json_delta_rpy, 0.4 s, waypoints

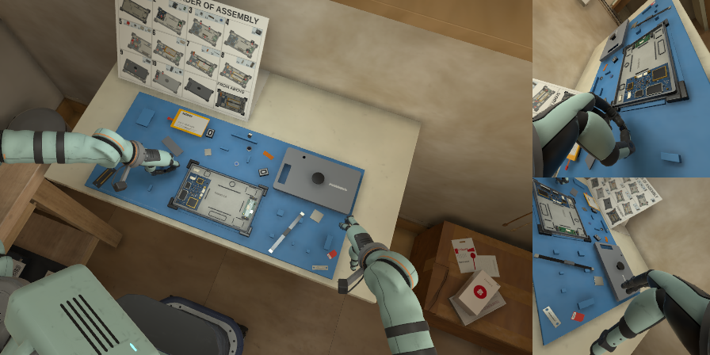R 467 -344 124, 0 -1 -100, 87 50 -1, 81, tips 13 -10 103, 18 89 104, 3 90 105. L 502 159 29, -1 1 -100, -64 77 1, 2, tips 15 -29 91, 15 -49 92, 6 -38 53. Base. Camera 223 -205 996, 35 10 -93, 36 -93 3

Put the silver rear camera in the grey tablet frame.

{"right": {"position": {"x": 0.3, "y": 0.0, "z": -0.3}, "rotation": {"roll": 0.1, "pitch": 0.0, "yaw": 0.0}, "thumb": {"thumb_x": 0.0, "thumb_y": 0.1, "thumb_z": 0.0}, "index": {"index_x": 0.0, "index_y": -0.1, "index_z": 0.0}}, "left": {"position": {"x": 29.6, "y": -64.8, "z": 0.0}, "rotation": {"roll": -0.5, "pitch": -0.4, "yaw": -25.0}, "grip": 0.00, "thumb": {"thumb_x": 0.7, "thumb_y": -4.2, "thumb_z": -1.9}, "index": {"index_x": 0.9, "index_y": 4.3, "index_z": -2.2}, "middle": {"middle_x": 0.0, "middle_y": 0.0, "middle_z": -0.1}}}
